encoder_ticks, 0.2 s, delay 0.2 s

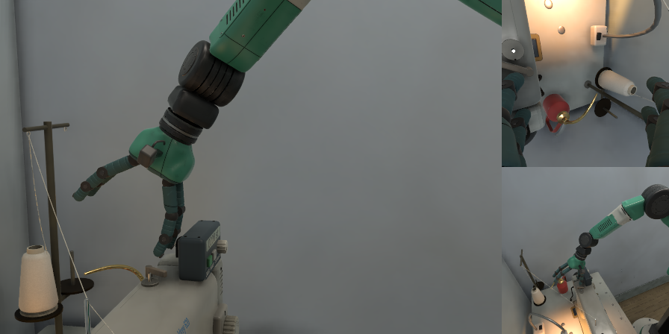R joints 21 46 85 37 25 -60, 714 -181 1065, 53 7 -85, 84 13 53, 126, tips 27 -71 146, 18 74 147, -18 74 147, -18 -74 147. Torso joints 915. Camera 322 473 1249, 29 -95 -14, -96 -29 0
2286,2575,3010,2471,2332,1364,126,27,-71,146,18,74,147,-18,74,147,-18,-74,147,915

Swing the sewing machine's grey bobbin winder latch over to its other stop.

2299,2491,3014,2394,2405,1449,126,19,-74,147,18,74,147,-18,74,147,-18,-74,147,915
